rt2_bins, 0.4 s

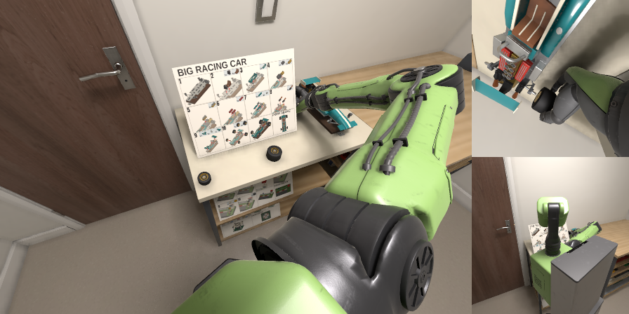R 513 -691 59, 96 -29 0, -1 -1 -100, 30, tips 16 16 125, 16 77 125, 6 45 63, -10 43 55. Base. Head -38 52. Camera 109 -47 512, 48 -38 -79, -61 -79 0

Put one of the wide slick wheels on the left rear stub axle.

0 126 127 128 128 128 128 214 128 128 128 128 128 128 128 128 128 128 128 128 128 128 128 128 128
